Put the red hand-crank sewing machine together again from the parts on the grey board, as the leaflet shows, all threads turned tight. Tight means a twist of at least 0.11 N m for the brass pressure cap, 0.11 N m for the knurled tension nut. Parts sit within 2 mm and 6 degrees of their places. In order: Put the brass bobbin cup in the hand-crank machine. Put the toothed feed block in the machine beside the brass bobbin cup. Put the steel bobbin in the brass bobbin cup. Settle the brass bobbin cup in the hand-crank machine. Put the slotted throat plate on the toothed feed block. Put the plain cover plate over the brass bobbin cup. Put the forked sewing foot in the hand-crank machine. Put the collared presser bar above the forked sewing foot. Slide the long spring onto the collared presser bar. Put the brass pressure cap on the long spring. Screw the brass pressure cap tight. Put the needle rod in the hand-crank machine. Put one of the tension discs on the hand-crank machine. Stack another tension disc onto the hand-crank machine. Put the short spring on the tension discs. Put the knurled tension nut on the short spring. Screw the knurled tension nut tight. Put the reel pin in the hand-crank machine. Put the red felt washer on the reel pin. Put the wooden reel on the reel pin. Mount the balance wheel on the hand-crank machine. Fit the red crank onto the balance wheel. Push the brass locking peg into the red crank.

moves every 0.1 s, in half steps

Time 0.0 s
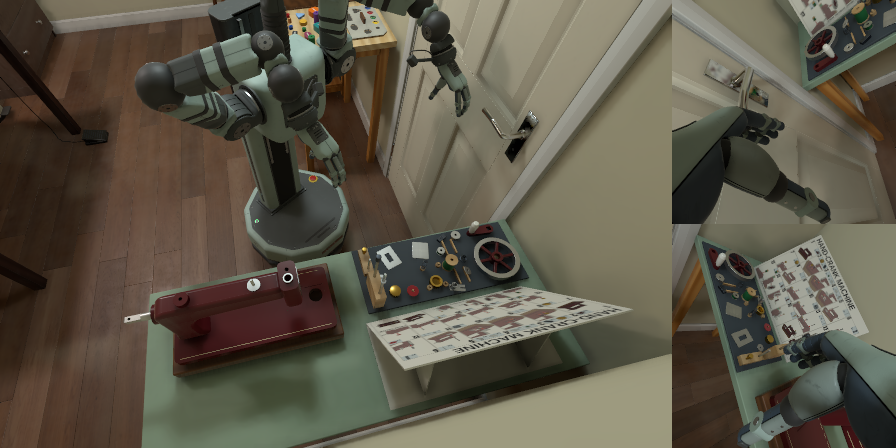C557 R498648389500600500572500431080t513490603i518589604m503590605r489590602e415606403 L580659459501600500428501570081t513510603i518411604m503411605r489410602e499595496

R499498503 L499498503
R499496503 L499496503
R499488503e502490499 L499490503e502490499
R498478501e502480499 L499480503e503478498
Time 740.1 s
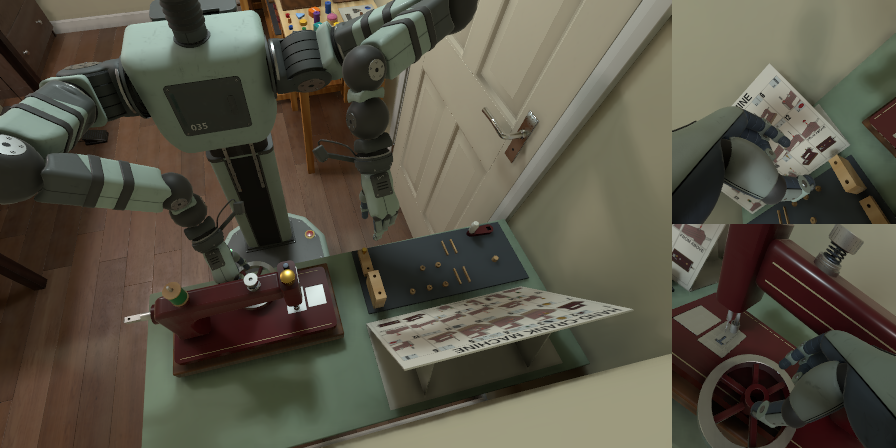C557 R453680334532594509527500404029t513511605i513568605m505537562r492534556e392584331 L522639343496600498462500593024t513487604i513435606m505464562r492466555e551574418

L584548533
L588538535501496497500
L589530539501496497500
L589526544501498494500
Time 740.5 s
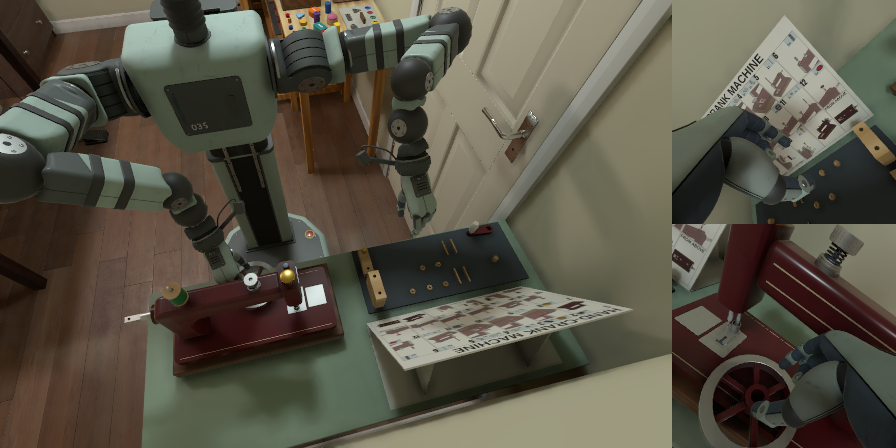C557 R453680334532594509527500404029t513511605i513568605m505537562r492534556e392584331 L542648352497600499460500592024t513487604i513435606m505464562r492466555e558594433

L588528545502498496500
L585530544501496497500e493590558
L582534547e483564557
L577538547502498496500e482542555
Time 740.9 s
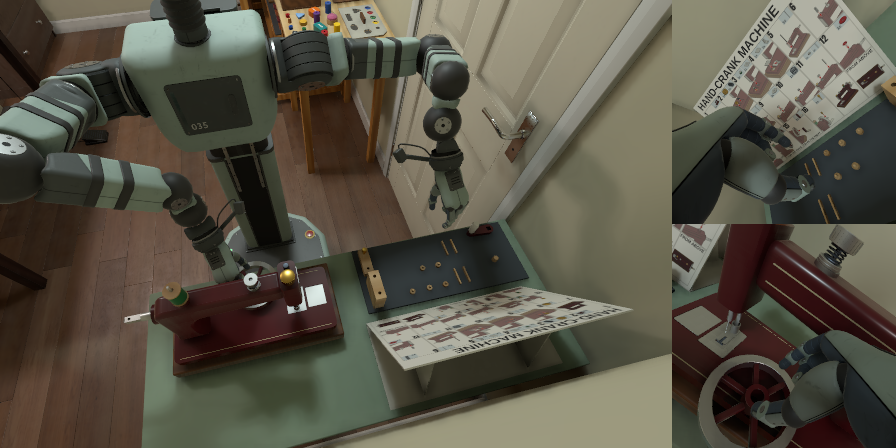C557 R453680334532594509527500404029t513511605i513568605m505537562r492534556e392584330 L562656362498600499458500591024t513487604i513435606m505464562r492466555e557615446

L564536539e483526540
L554532531501498497500e486518533
L540526524e489516519
L526518517
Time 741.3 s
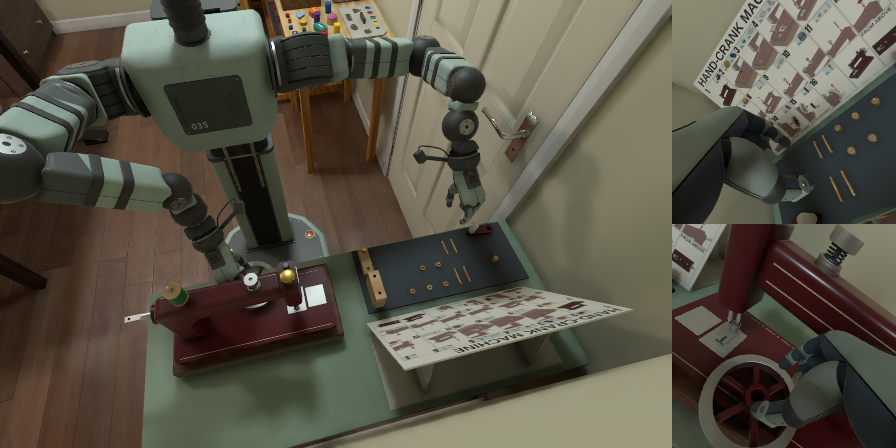C557 R453680334532594509527500404029t513511605i513568605m505537562r492534556e392584330 L573663368499600500458500591024t513487604i513435606m505464562r492466555e553620454

L512506507
hold
L496498501
hold
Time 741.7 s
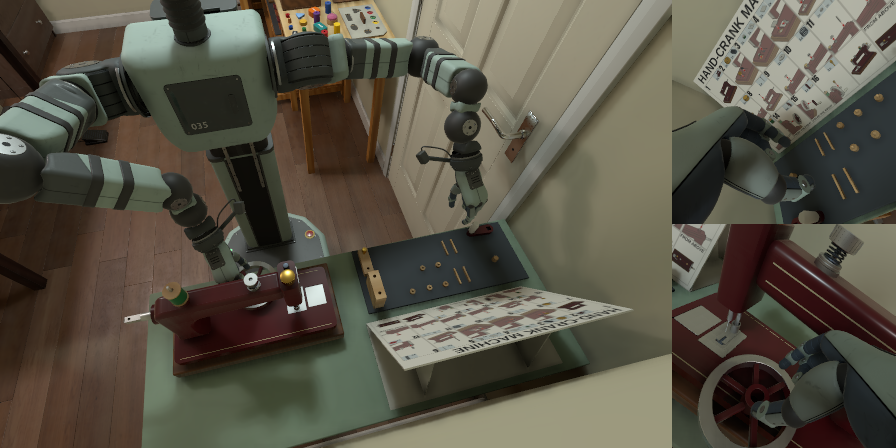C557 R453680334532594509527500404029t513511605i513568605m505537562r492534556e392584330 L574663368500600500458500591024t513487604i513435606m505464562r492466555e553621455

hold
hold
L494498502
R500498500 L493496500
hold
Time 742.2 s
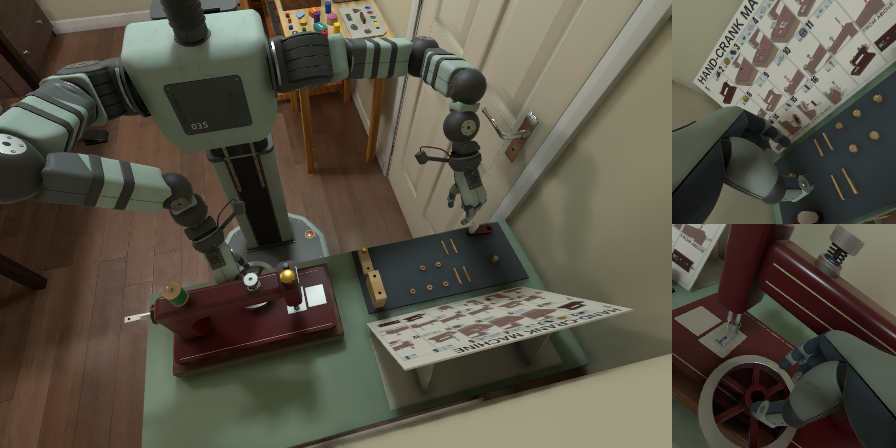C557 R453680334532594509527500404029t513511605i513568605m505537562r492534556e392584330 L573663368500600500458500591024t513487604i513435606m505464562r492466555e553621455

hold
hold
R498512504
R499526506502500499500
R500532507
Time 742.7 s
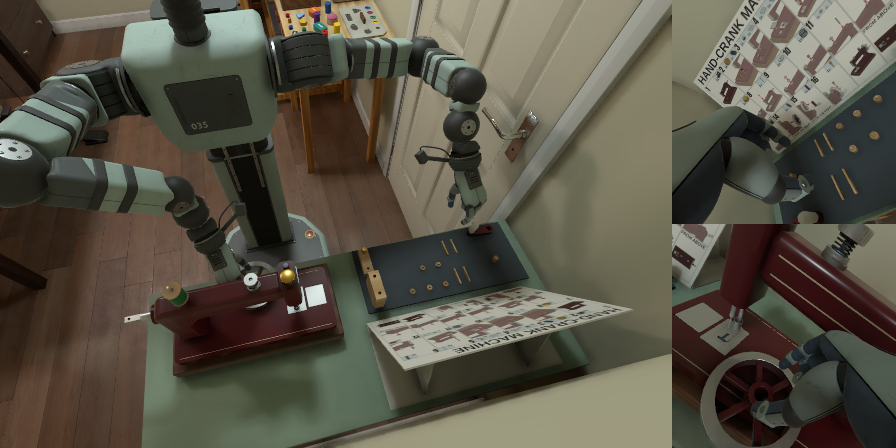C557 R454683334533594510527500404029t513511605i513568605m505537562r492534556e393587330 L574663368500600500458500591024t513487604i513435606m505464562r492466555e553621454

R499532506
R498530504
R497528502
R497520502
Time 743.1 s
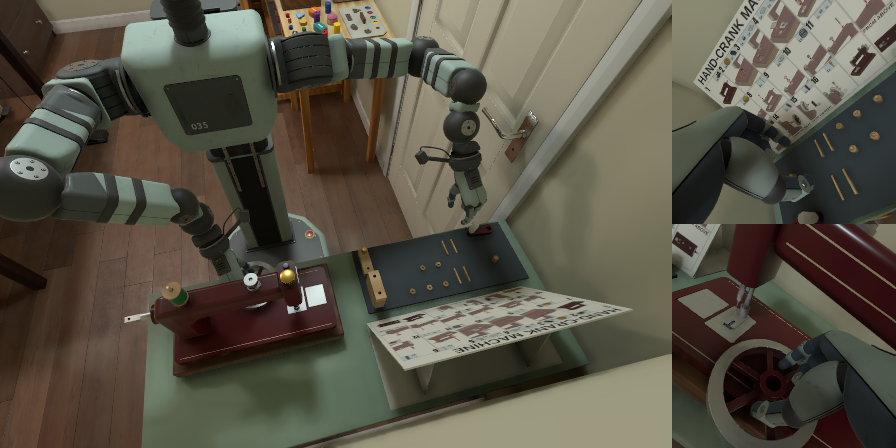C557 R454690335533594510527501404029t513511605i513568605m505537562r492534556e394593328 L574663368500600500458500591024t513487604i513435606m505464562r492466555e553621454

R497516502
hold
R498502501
hold
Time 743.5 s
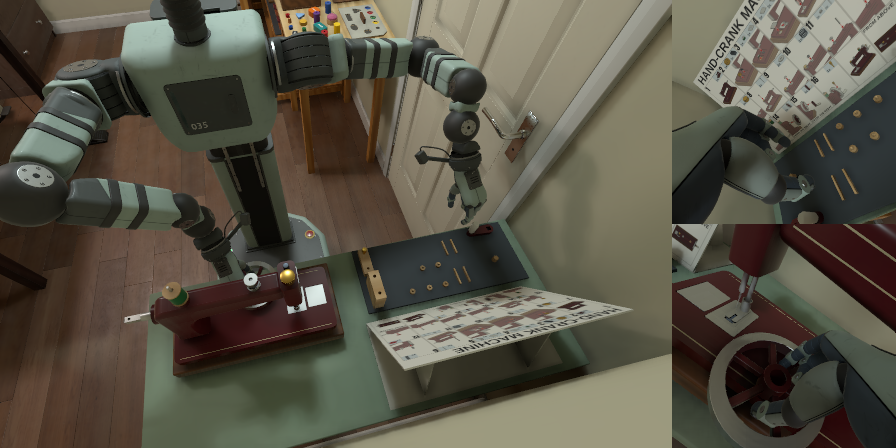C557 R454693335533594510527501404029t513511605i513568605m505537562r492534556e394595328 L573663368500600500458500591024t513487604i513435606m505464562r492466555e553621454

hold
Rt500501500i500498500
Rt500505500i500495500
hold
Rt500505500i500495500
Rt500505500i500495500
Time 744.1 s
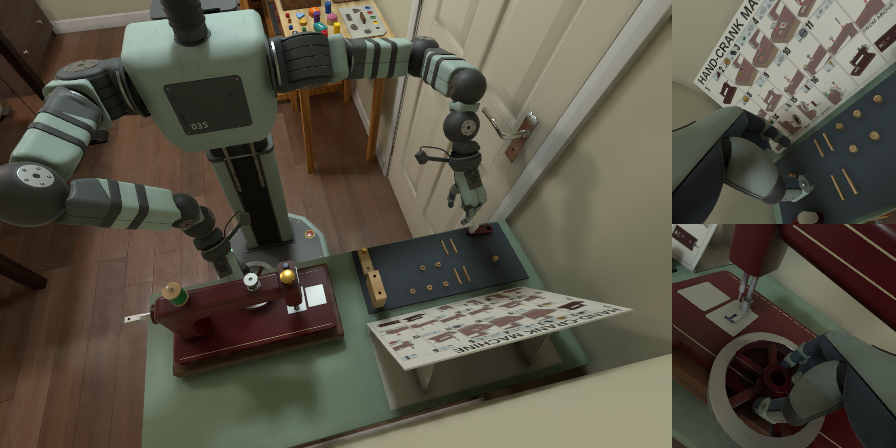C557 R454693335533594510527501404022t513515605i513563605m505537562r492534556e394595328 L573663368500600500458500591024t513487604i513435606m505464562r492466555e553621454

Rt500505500i500495500
Rt500505500i500495500
Rt500505500i500499500
Rt499506500
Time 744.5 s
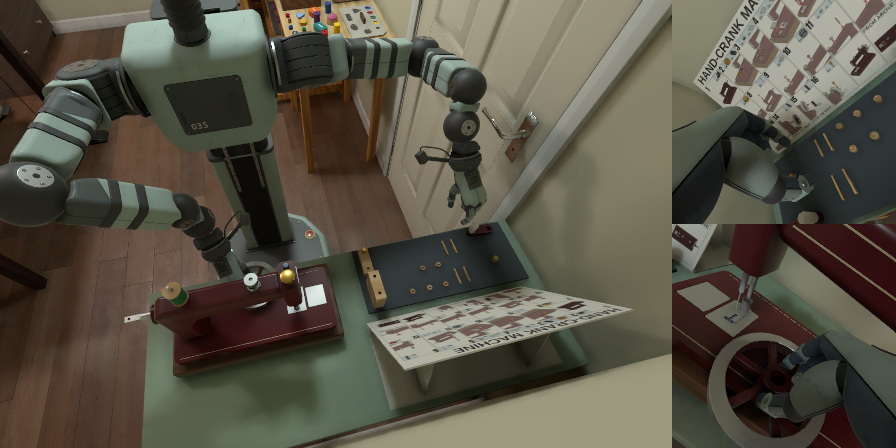C557 R454692335533594510527501404016t513520605i513561606m505537562r492534556e394595328 L573663368500600500458500591024t513487604i513435606m505464562r492466555e553621454

Rt500506499i501493499r500500499
Rt501518494i503480494m500500498r500500498
Rt503529488i505469487m500500497r500500497
Rt503532485i505466484
Rt503532486i505467485m500500497r500500498
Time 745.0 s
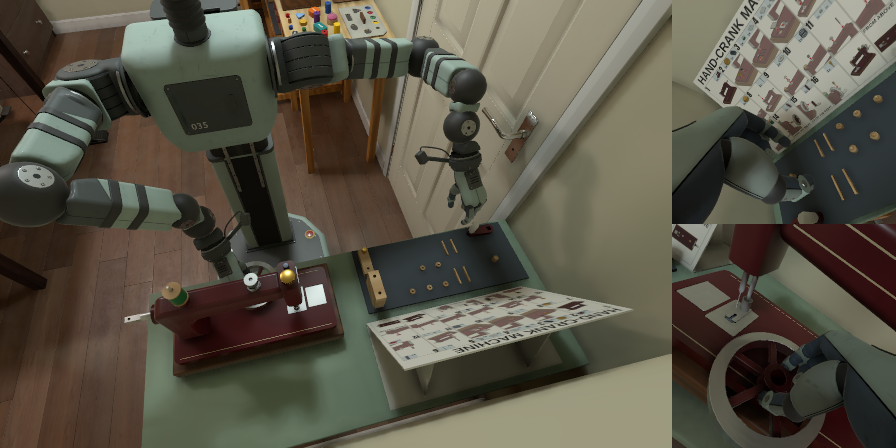C557 R454693335533594510527501404012t513522604i513558605m505537560r492534553e394595328 L573663368500600500458500591024t513487604i513435606m505464562r492466555e553621454

Rt502526490i505474490m500500497r500500498 L497498502
Rt501517495i503482495r500500498
Rt501515496i503484496m500500497r500500498
R498496501r500500498
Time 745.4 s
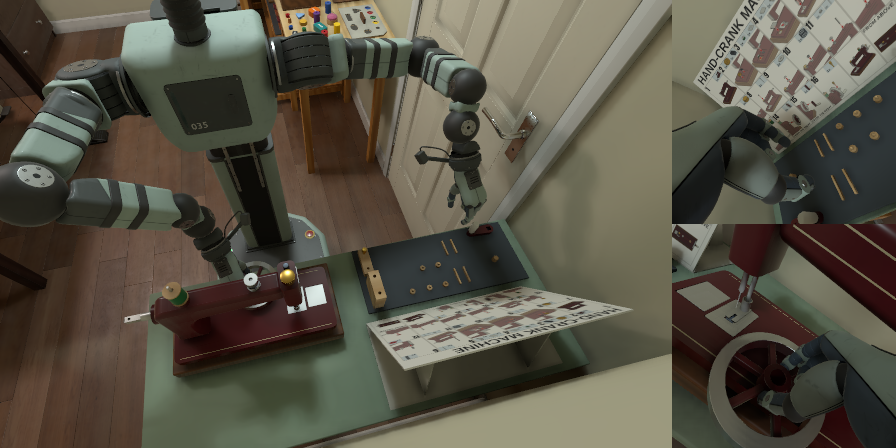C557 R454693335533594510527501404013t513522605i513559605m505537556r492534551e394595328 L573663368500600500458500591024t513487604i513435606m505464562r492466555e553621454

R498486501m500500498r500500498
R499474503m500500498r500500498
R497466502501500497500t502520494i502481494m500500498r500501498
R487466506502500496500t503523492i503478492m500501498
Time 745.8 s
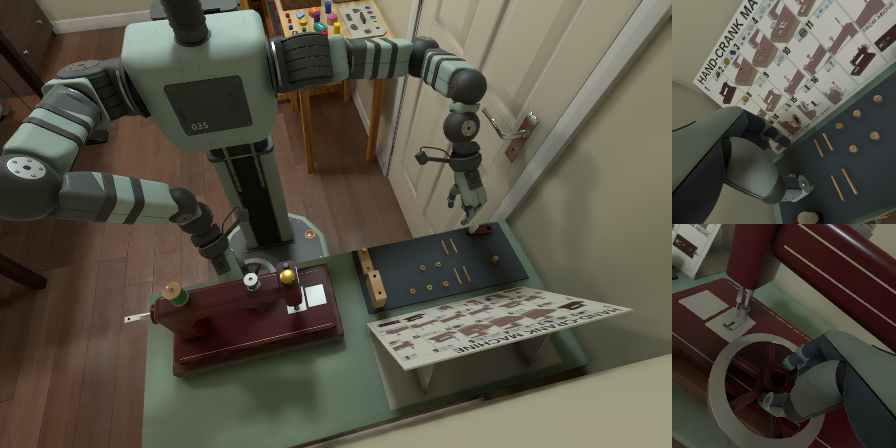C557 R453688335533594511527501404014t512521605i512558605m505537554r492534548e393592329 L574663368500600500458500591024t513487604i513435606m505464562r492466555e553621454

R472474509506504494500t504526490i504475490
R456484513509506492500t504529488i505472488r500501499
R441490515513510487500t505532486i506469486e398518496
R433492515516512484500t505532486i506468485e368532504
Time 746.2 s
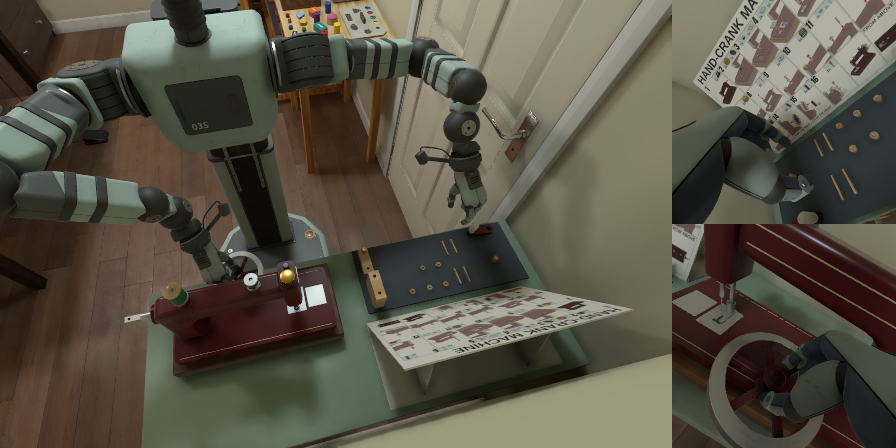C557 R444685338541590516522507403013t512522604i513558605m505538553r492535547e378591328 L574663368500600500458500591024t513487604i513435606m505464562r492466555e553621454

R431492515518512483500r500501499e355536520
R437492513518512481500e359536537
R442490510518512481500e369530552
R445490508518512481500e382524562
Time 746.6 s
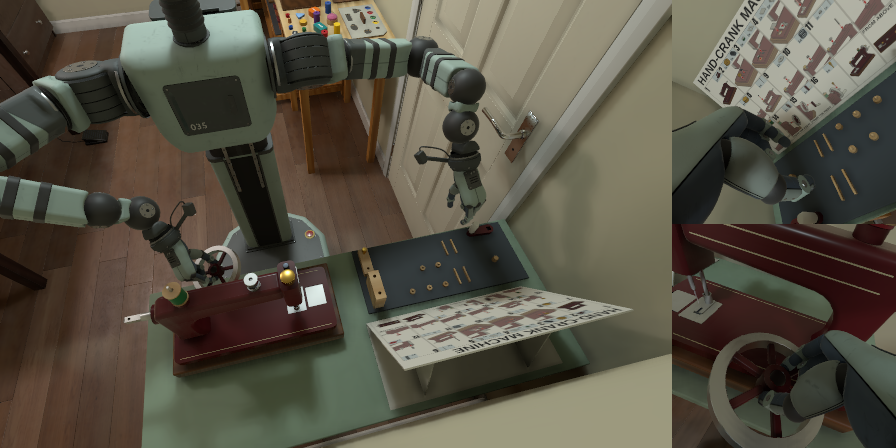C557 R430684340555581523514518403013t513522604i512558605m505538553r492536547e348599335 L573663368500600500458500591024t513487604i513435606m505464562r492466555e553621454

R447488504517512482500
R448488501517512482500
R451488502518512481500
R451486499518514481500
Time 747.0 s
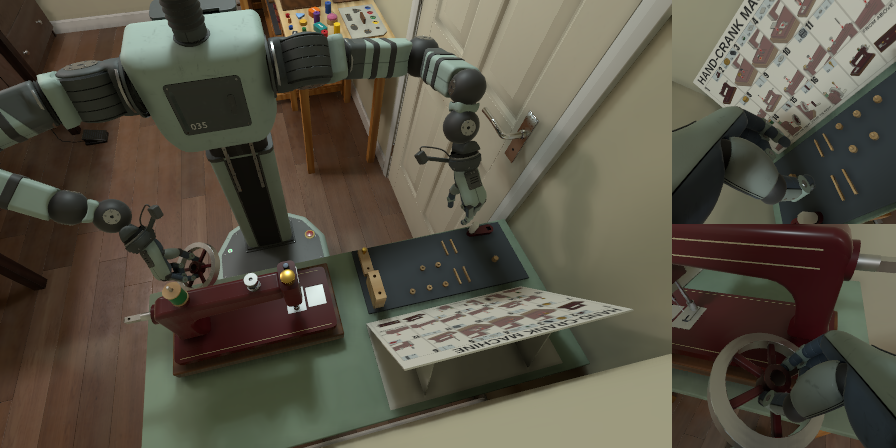C557 R419681340568569527508530405013t513522604i512558605m505538553r492536546e327603351 L573663368500600500458500591024t513487604i513435606m505464562r492466555e553621454

R455484497517514482500
R456484496518512483500
R458484494518512483500
R461482492517512482500
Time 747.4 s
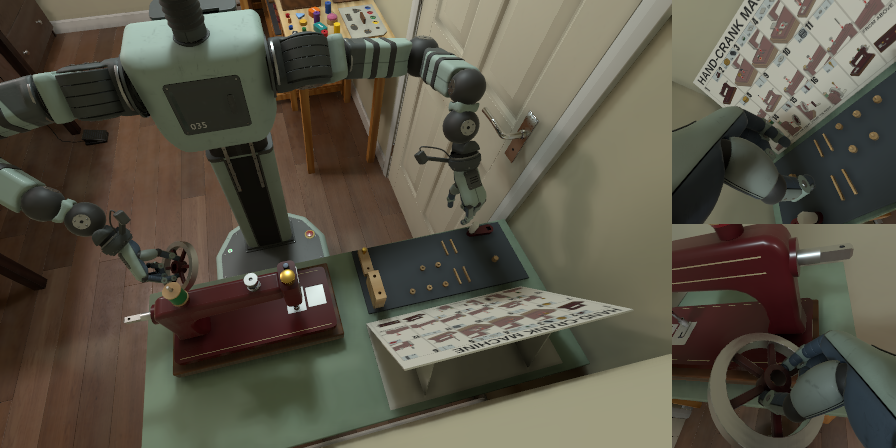C557 R410678338578555528503541409013t513522604i512558605m505538553r492536546e315608371 L573663368500600500458500591024t513487604i513435606m505464562r492466555e553621454

R462480489517512482500
R462478487518512483500
R464478486518512483500
R467478486517512482500
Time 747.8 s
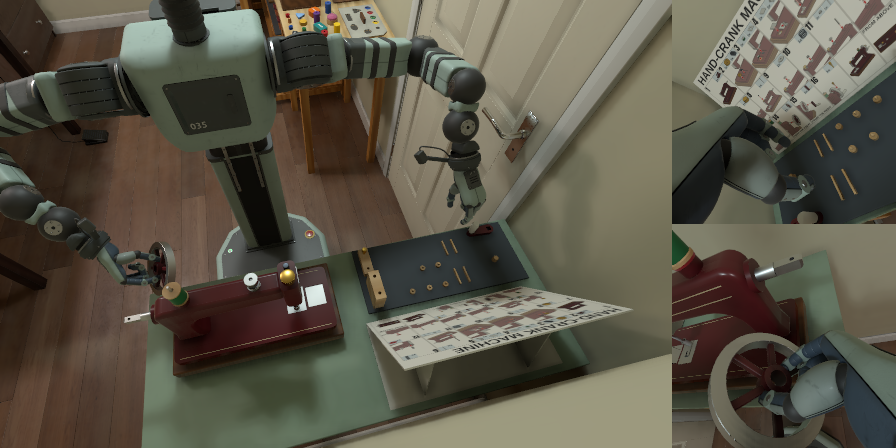C557 R402673335588540527501553415013t513523604i512558605m505538553r492536546e310618387 L573663368500600500458500591024t513487604i513435606m505464562r492466555e553621454

R466476484517514482500
R466476482518514483500
R468476481518512483500
R470476479517512482500
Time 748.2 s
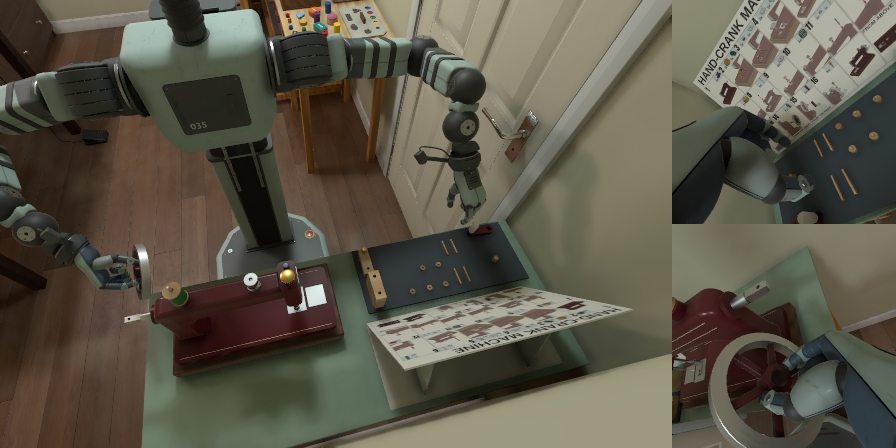C557 R395668330594525522501564423013t513523604i512558605m505538553r492536546e310622394 L573663368500600500458500591024t513487604i513435606m505464562r492466555e553621454

R470476477517512482500
R472474473518512483500
R475474469518512483500
R476474468517512482500
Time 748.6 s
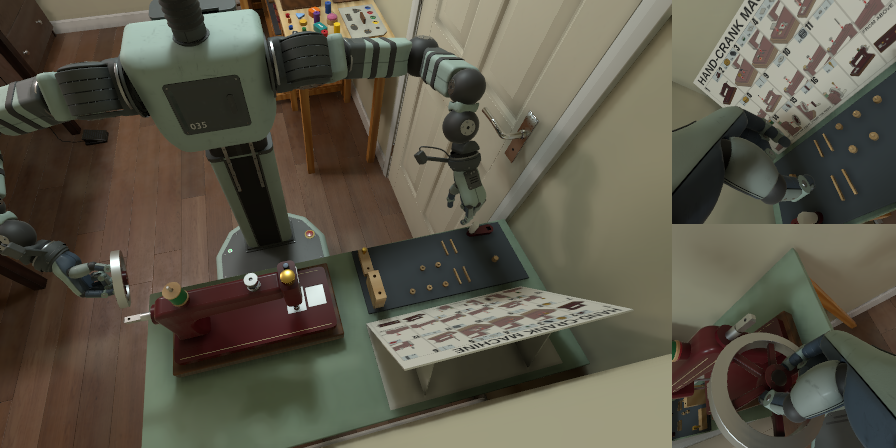C557 R390662323598509515503574433012t513523604i512559605m505538553r492536546e310623395 L573663368500600500458500591024t513487604i513435606m505464562r492466555e553621454

R480478463517512482500
R486482457518514483500
R497490449518514483500
R509500448517512482500
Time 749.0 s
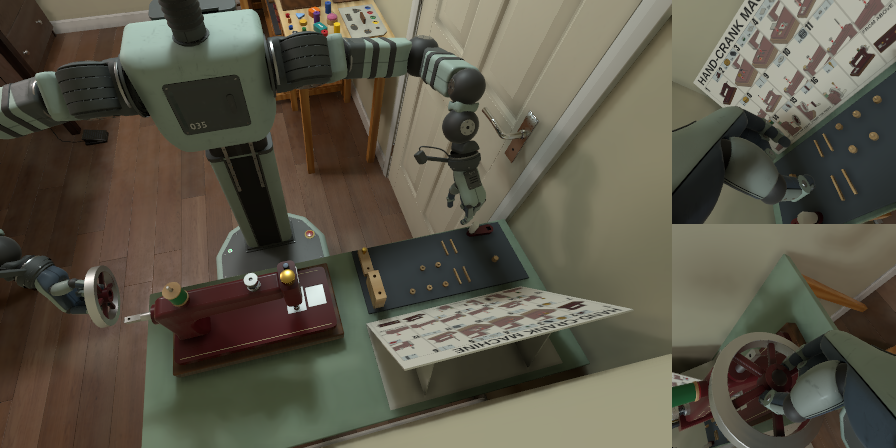C557 R388659312600494505508582443012t513523604i512559605m505538553r492536546e311621389 L573663368500600500458500591024t513487604i513435606m505464562r492466555e553621454

R516510456513510484500
R519518463512510489500
R519522471511510491500e523424415
R521522477507508493500e530438415
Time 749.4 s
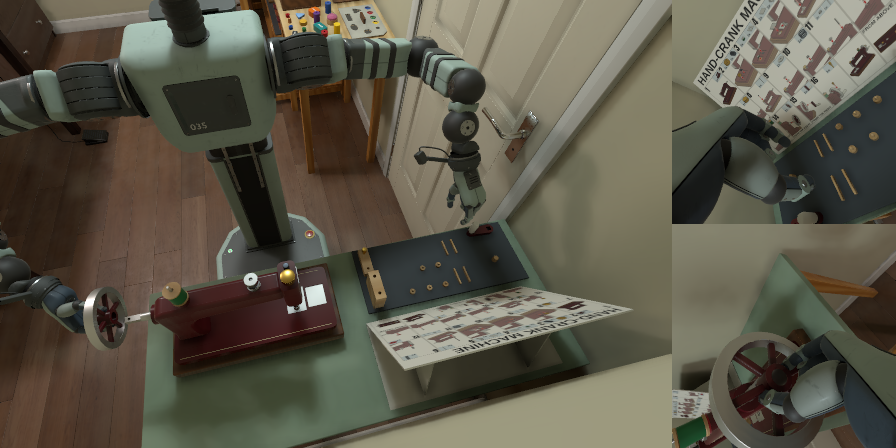C557 R392664304599485498511586450012t513523604i512559605m505538553r492536546e314608373 L573663368500600500458500591024t513487604i513435606m505464562r492466555e553621454

R522520486506506494500
R516508494
R504498502501502497500
R499494503
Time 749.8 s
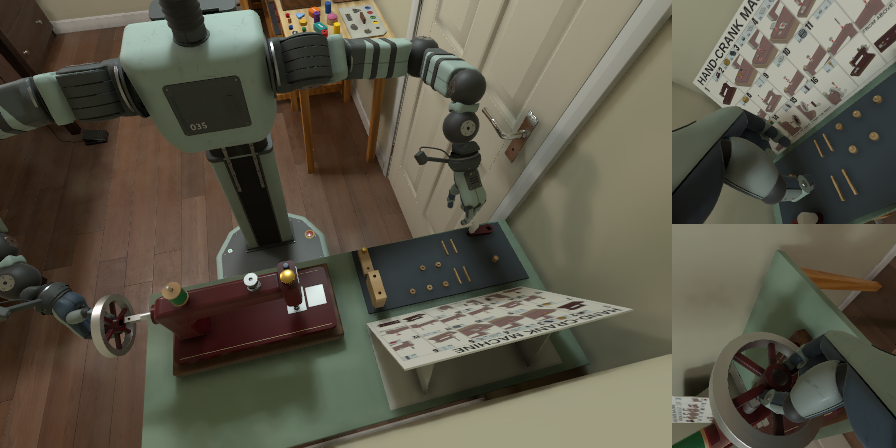C557 R394666302598483495513587452012t513523604i512559605m505538553r492536546e317605365 L573663368500600500458500591024t513487604i513435606m505464562r492466555e553621454

hold
hold
hold
R499492503501498504500
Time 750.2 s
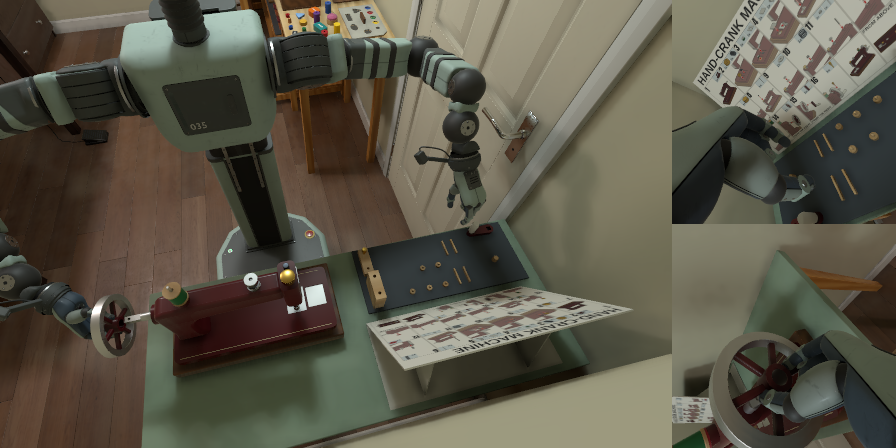C557 R394666302598483495513587452012t513524604i512559605m505538553r492536546e318605365 L573663368500600500458500591024t513487604i513435606m505464562r492466555e553621454

R501490504503496508500
R502488506503496508500
R501490504504498507500
R499492503502498503500
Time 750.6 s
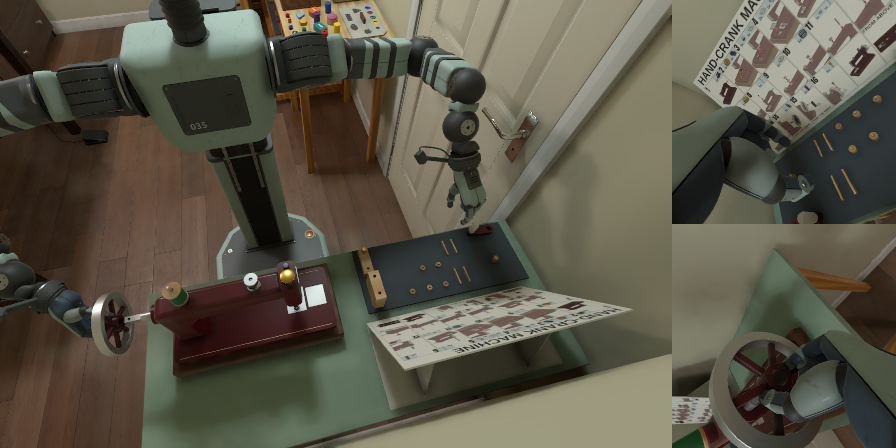C557 R394664302599489497509589455012t513524604i512559605m505538553r492536546e317603366 L573663368500600500458500591024t513487604i513435606m505464562r492466555e553621454

hold
hold
hold
R502496503
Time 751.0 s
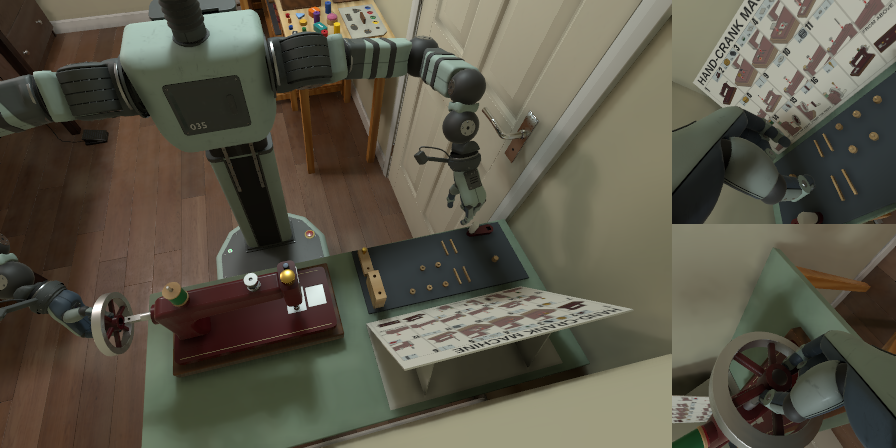C557 R394665302599489498509589455012t513524604i512559605m505538553r492536546e317603366 L573663368500600500458500591024t513487604i513435606m505464562r492466555e553621454

R507496503
R509494503497502499500
R508494504
hold
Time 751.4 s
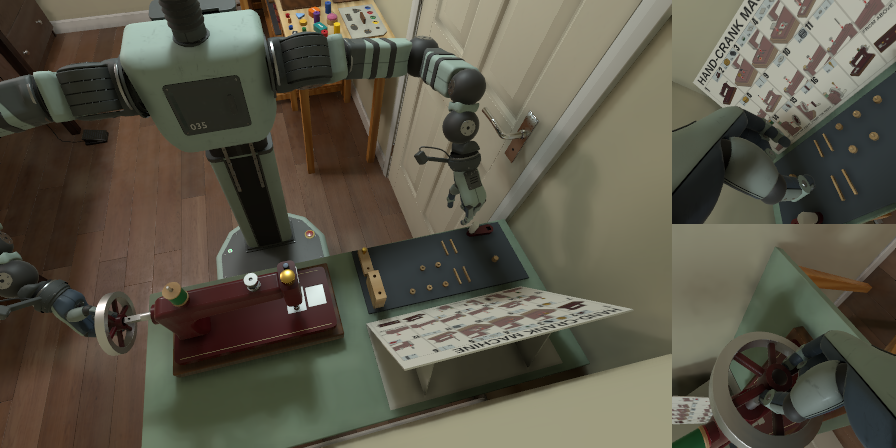C557 R396665303599489497509588454012t513524604i512559605m505538553r492536546e317603366 L573663368500600500458500591024t513487604i513435606m505464562r492466555e553621454

R502496503500500500500
R505496504
R508496504
R509496503
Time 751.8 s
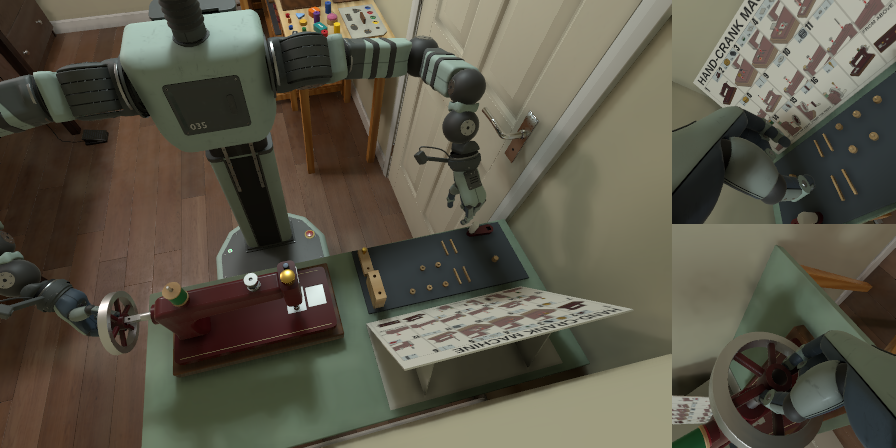C557 R397665303599489497509588454012t513524604i512559605m505538553r492536546e317603365 L573663368500600500458500591024t513487604i513435606m505464562r492466555e553621454

R511496505
R511496505
R511496505
R512496507
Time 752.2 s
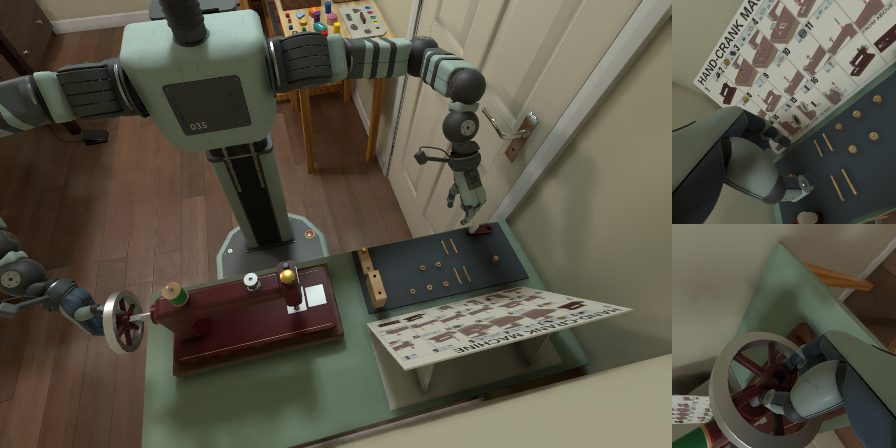C557 R400665303599489497509588454012t513524604i512559605m505538553r492536546e318602364 L573663368500600500458500591024t513487604i513435606m505464562r492466555e553621454

R510496508
R509496506
R509496503
R511496505
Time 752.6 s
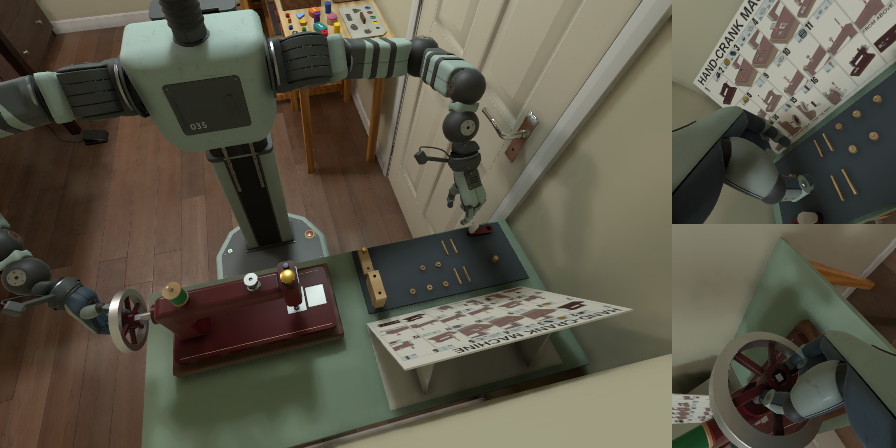C557 R402665304599489497509588454012t513524604i512559605m505538553r492536546e319602363 L573663368500600500458500591024t513487604i513435606m505464562r492466555e553621454

R512496507
R509496506
R507496503
R504496502
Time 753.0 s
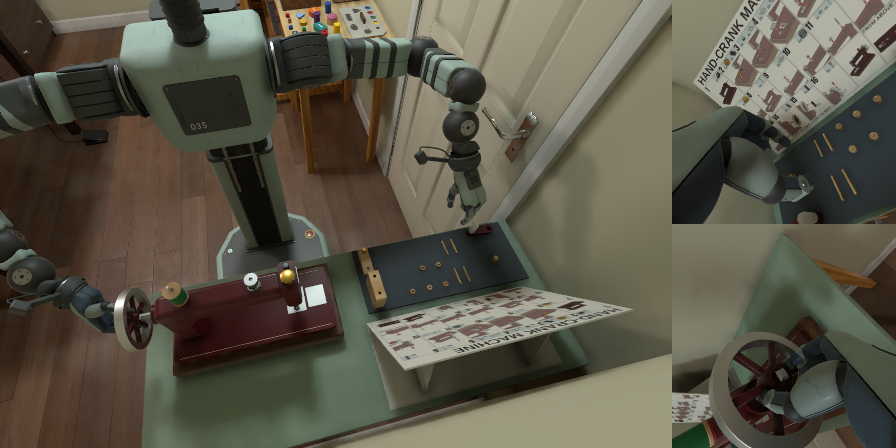C557 R404665305599489497509588454012t513524604i512559605m505538553r492536546e320602362 L573663368500600500458500591024t513487604i513435606m505464562r492466555e553621454

R502496503
R502496503
R505496504
R505496504t504529487
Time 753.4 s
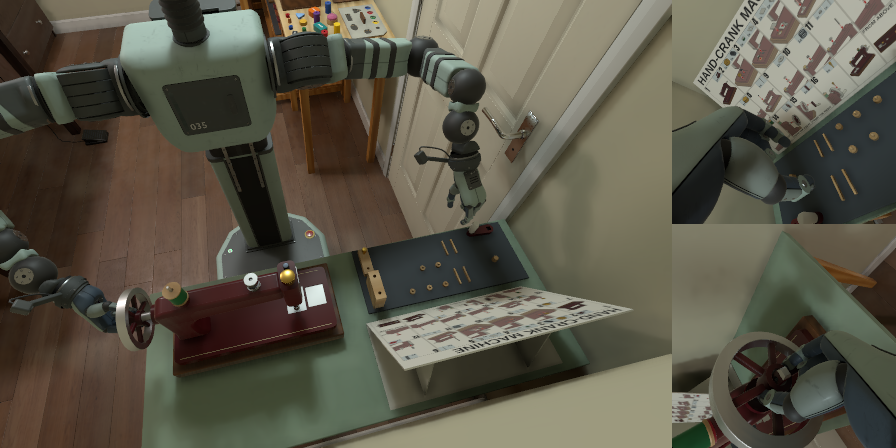C557 R405665305599489497509588454012t513524604i512559605m505538553r492536546e320602361 L573663368500600500458500591024t513487604i513435606m505464562r492466555e553621454

R505496504
R508496504
R511496505
R511496505
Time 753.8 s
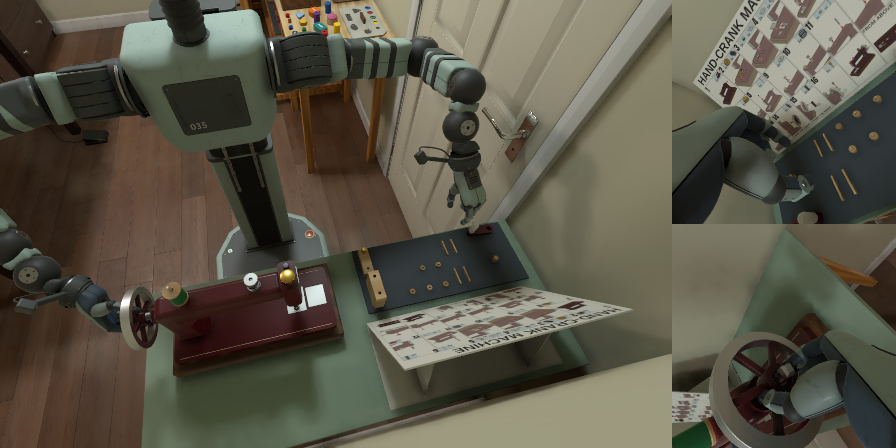C557 R407664305599489497509588454012t513524604i512559605m505538553r492536546e321601360 L573663368500600500458500591024t513487604i513435606m505464562r492466555e553621454

R511496505
R509496506
R509496506
R508496504
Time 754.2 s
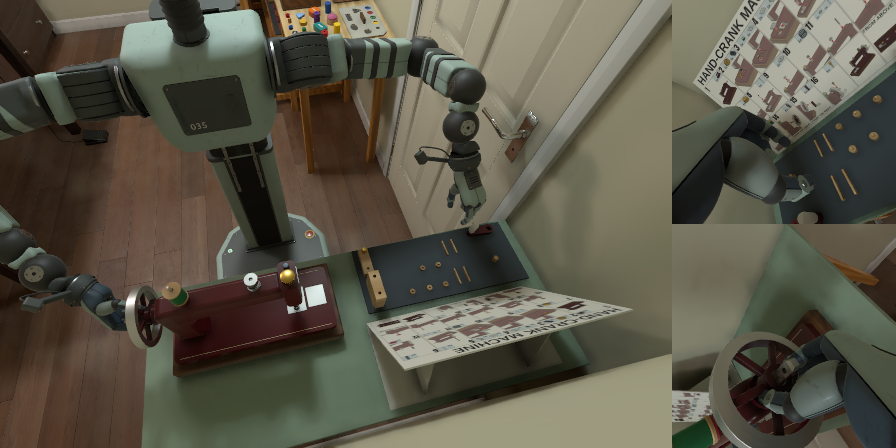C557 R409665306599489497509589454012t513524604i512559605m505538553r492536546e321601359 L573663368500600500458500591024t513487604i513435606m505464562r492466555e553621454

R507496503
R504496502
hold
hold
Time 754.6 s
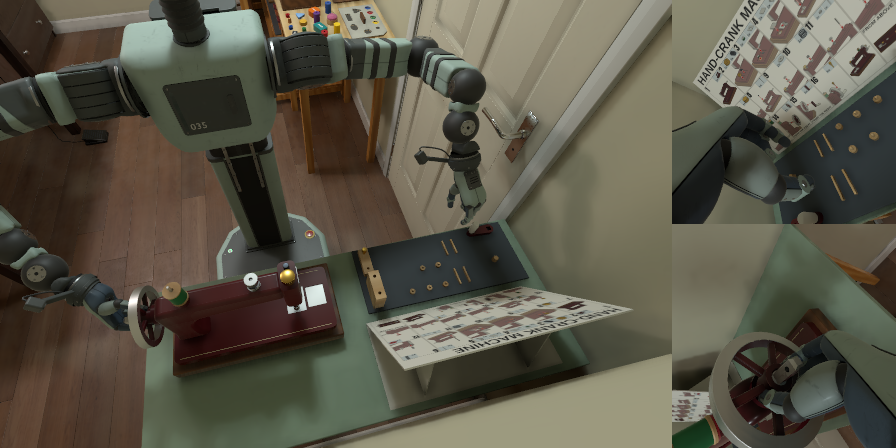C557 R410665306599489497509588454012t513524604i512559605m505538553r492536546e322601358 L573663368500600500458500591024t513487604i513435606m505464562r492466555e553621454

R499498503t503523491i505474490
Rt501508498i501490498
Rt500499500i499500500
Ri492501500
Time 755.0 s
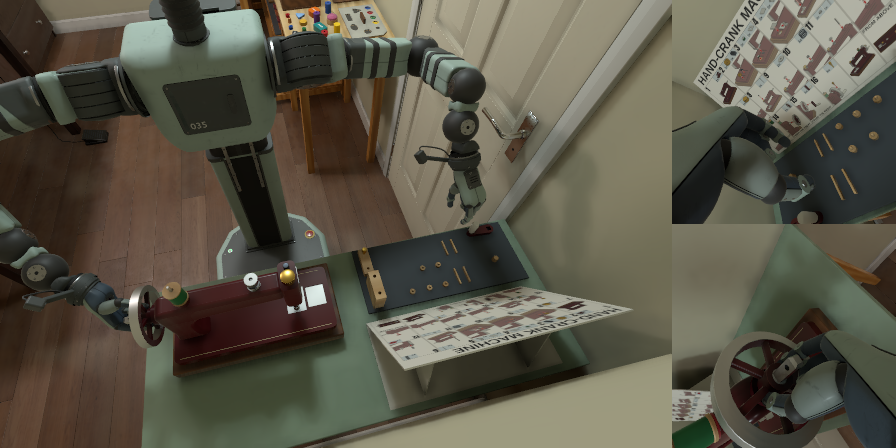C557 R410664306599488497509588454014t510523604i515562606m505538553r492536546e322601358 L573663368500600500458500591024t513487604i513435606m505464562r492466555e553621454

Ri497499499
Rt502499500i499499499
Rt501497500i498501499
Rt502491500i499505500m500499503r500499502
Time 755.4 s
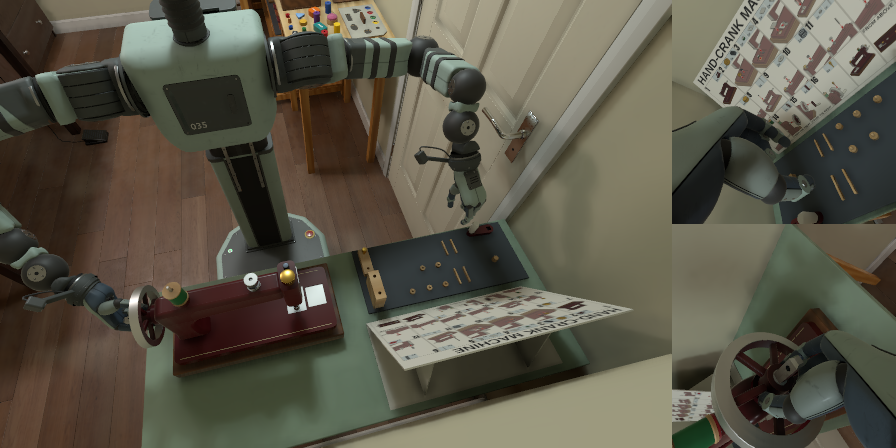C557 R410664306599488497509588454017t512521604i512563605m505538553r492536547e322601358 L573663368500600500458500591024t513487604i513435606m505464562r492466555e553621454

Rt501490500i499506500m500499506r500498505
Rt500494500i500504500m500499506r500498506
R497500502i501500500m500500505r500498505
R489500502t500501500i501497500m500500504r500499504
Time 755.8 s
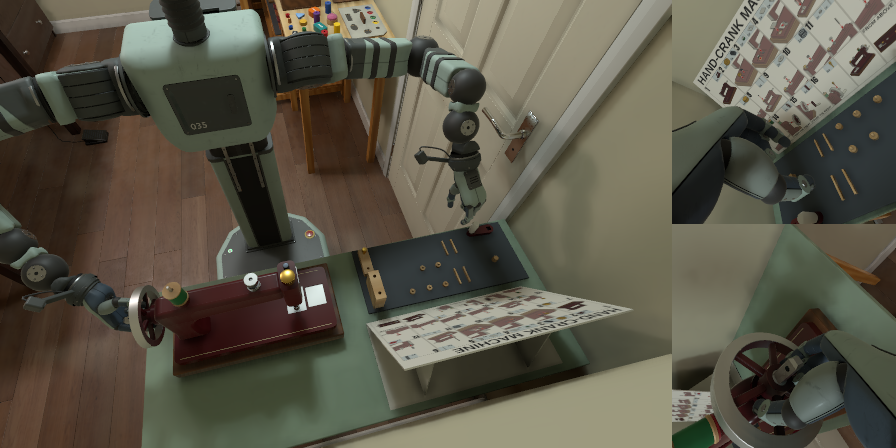C557 R410664306599489497509588454026t513513604i512567605m505536560r492534553e322601358 L573663368500600500458500591024t513487604i513435606m505464562r492466555e553621454

R479500502r500500503
R471500500m500500502
R468500499
R480500499
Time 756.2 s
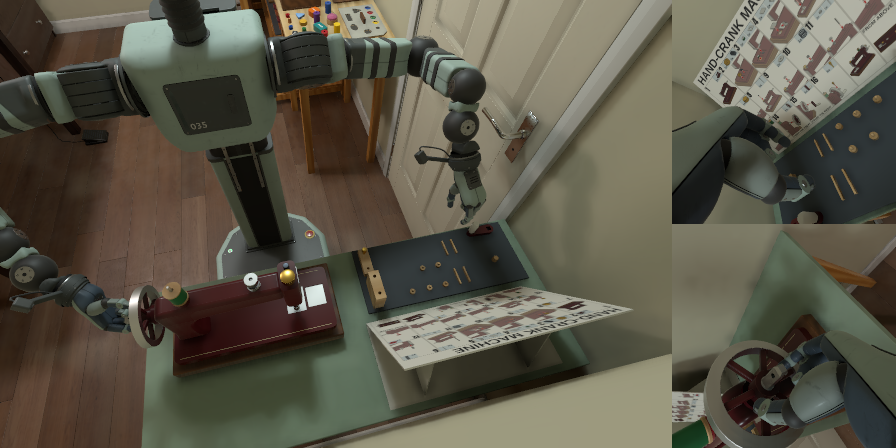C557 R404665306599489497509588454024t513514604i513565605m505536562r492534555e319602362 L573663368500600500458500591024t513487604i513435606m505464562r492466555e553621454

R493500500
hold
hold
hold
Lt500502501i500496501m500500504
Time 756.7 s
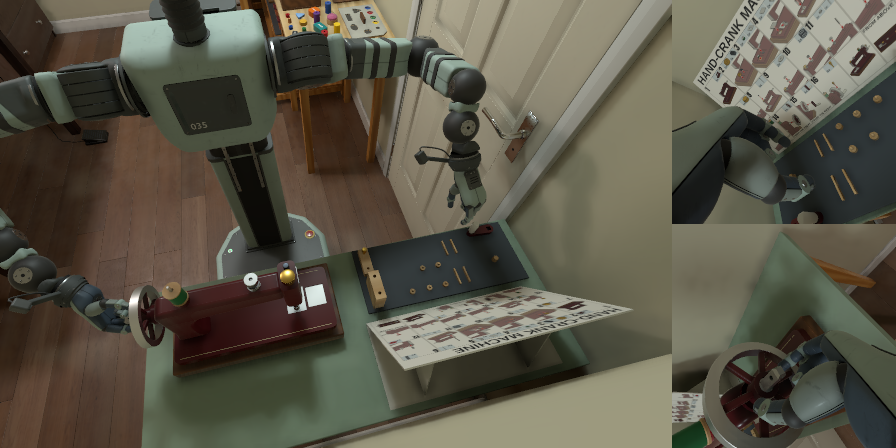C557 R404665305599489497509588454024t513514604i513565605m505536562r492534555e319602362 L573663368500600500458500591024t513487604i513435606m505464562r492466555e553621454

Lt500509501i502488501m499495519
Lt500518500i504481499m499476537
Lt500521498i506481498m500456538
Lt500516498i504489499m501455525
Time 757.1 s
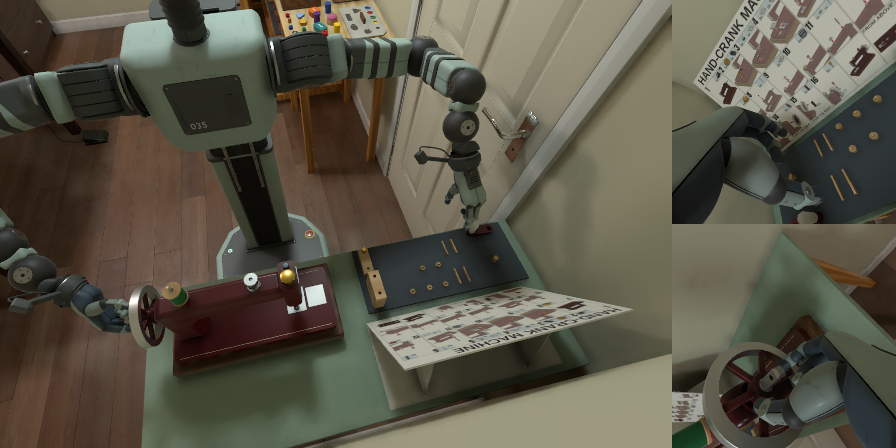C557 R404665305599489497509588454024t513514604i513565605m505536562r492534555e319602362 L573663368500600500458500591057t513502605i517418605m505446598r492466555e553621454

Li503493499m501469508
Lm501483500
hold
hold
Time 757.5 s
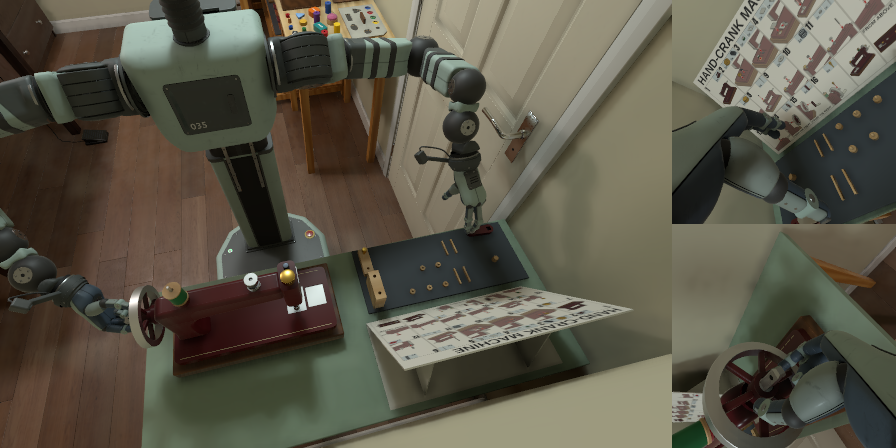C557 R404665305599489497509588454024t513514604i513565605m505536562r492534555e319602362 L573663368500600500458500591081t513510603i519411604m506412605r492466555e553621454

hold
hold
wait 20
L514514510499500503500t500495501i500504501m500502500
L531530518499500506500t500491501i500507501m500506500
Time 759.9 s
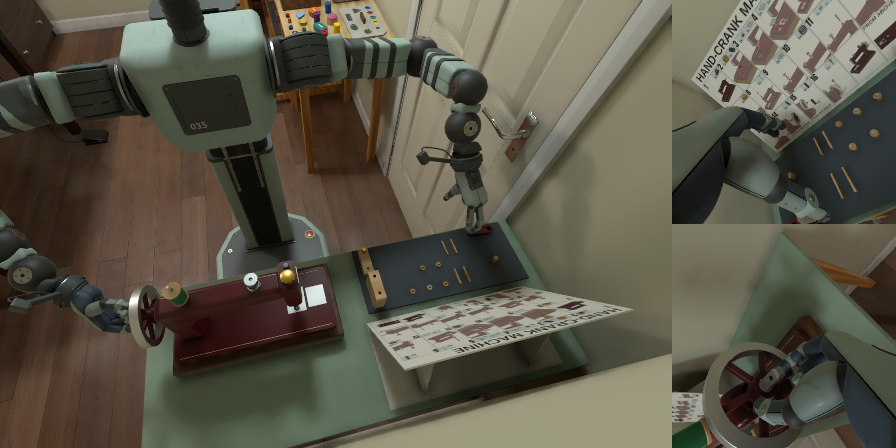C557 R404665305599489497509588454024t513514604i513565605m505536562r492534555e319602362 L575665369498600500458500591081t513508604i519413605m506412605r492466555e553621455

L545542525495502511500t500489501i500510501m500509500
L555552528493502514500t500488500i501510500m500511500
L563560533492502520500t500489500i501510500m500511500
L564562534491504523500t500489500i500510500m500511500
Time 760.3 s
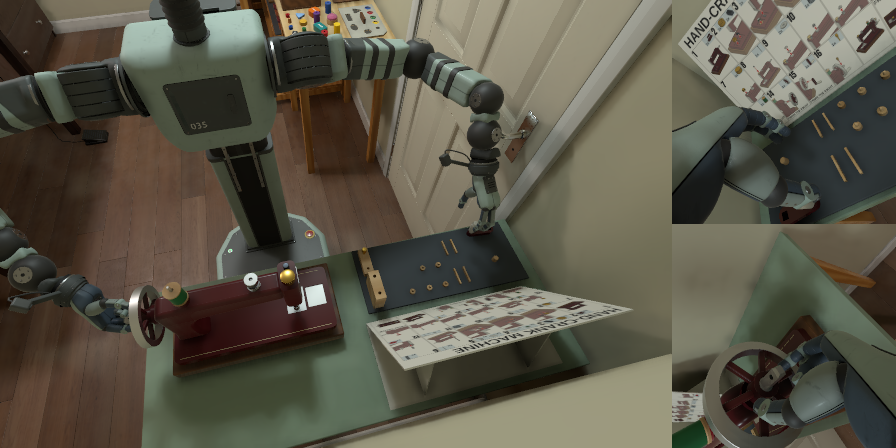C557 R404665306599489497509588454024t513514604i513565605m505536562r492534555e319602362 L588677375485599495460499591056t513494604i520426605m506424605r492466555e551624457

L559558531492504517500i500511500m500511500
L551550526494502513500t500493500i500511500m500511500
L538536521497500509500t500495500i500504500m500505500
L527524516496500505500i500504500m500505500
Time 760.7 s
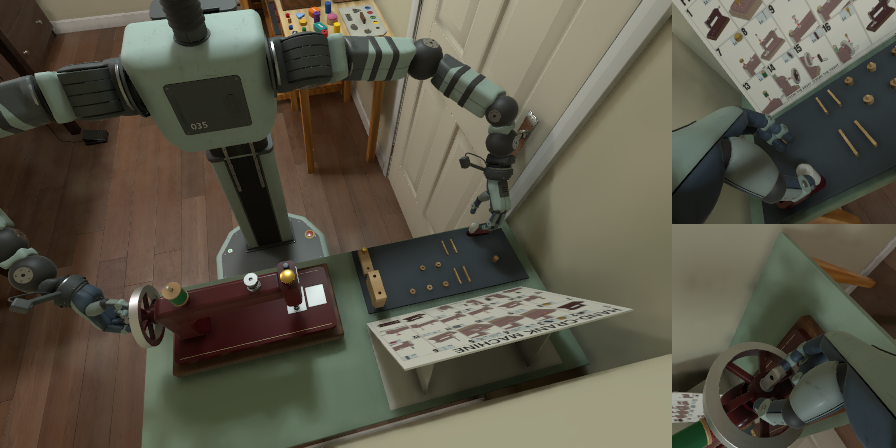C557 R404665305599489497509588454024t513514604i513565605m505536562r492534555e319602362 L598688380475597491461499592038t513486605i520436606m505435605r492466555e554621452

L513512508t500497500
Lt500494499i500505499m500504499r500500499
L498498504t499500500i500501500m500501500r500501500
Lt500497500i500502500m500502500r500501500
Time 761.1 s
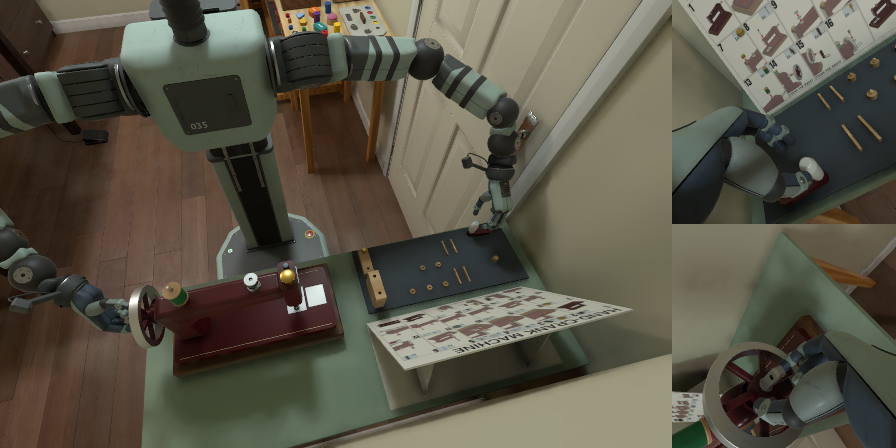C557 R404665306599489497509588454024t513514604i513565605m505536562r492534555e319602362 L599689381475596490461499592031t513483604i520439605m505438605r492466555e555620450

Lt500501500i500498500m500499500r500500501
L498500501i500499500
L493504500t500501500m500499500
L488508501501498497500
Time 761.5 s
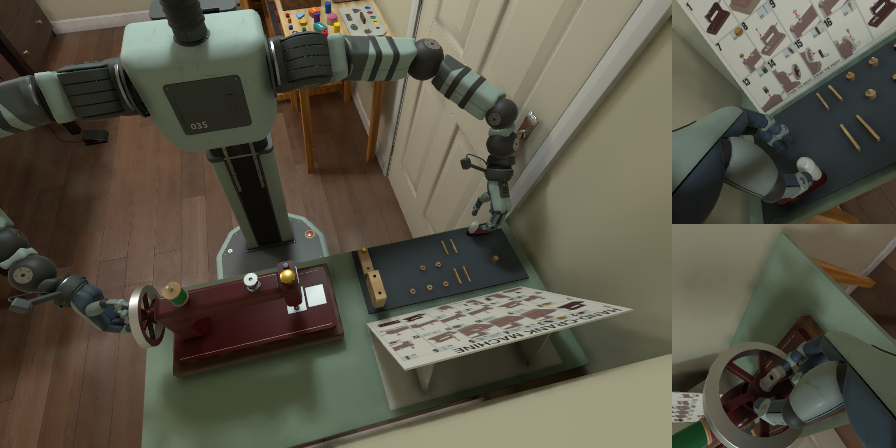C557 R404665305599489497509588454024t513514604i513565605m505536562r492534555e319602362 L598690381476596490461499592033t513483604i520438605m505438605r492466556e554621451

L491516504
L495520503499500498500
L497522502
L498522501
